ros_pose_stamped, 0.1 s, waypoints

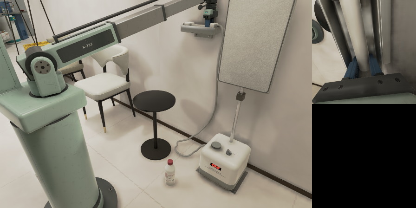R 1002 -341 1025, 0 -1 -100, 100 -10 0, 32. Camera -287 -874 1231, 69 53 -49, 60 -80 -3
pose: {position: {x: 1.0017, y: -0.3410, z: 1.0248}, orientation: {x: 0.741, y: 0.671, z: -0.002, w: 0.004}}
gripper: {position: 0.0316}

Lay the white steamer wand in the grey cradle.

pose: {position: {x: 1.0016, y: -0.3416, z: 1.0210}, orientation: {x: 0.741, y: 0.672, z: 0.000, w: -0.002}}
gripper: {position: 0.0426}
